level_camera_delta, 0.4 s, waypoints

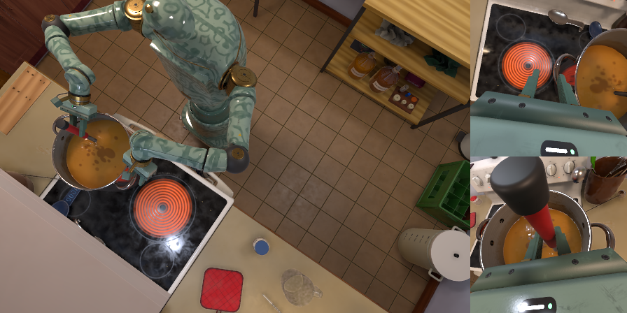R -576 1027 259, -29 59 -75, -93 0 37, 25. L -352 1039 87, -36 82 -44, -78 -1 62, 36. Base. Camera 1338, 0 99 16, 100 -1 0

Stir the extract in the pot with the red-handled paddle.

R587500489500500500475 L500500499500500500500 B500500500
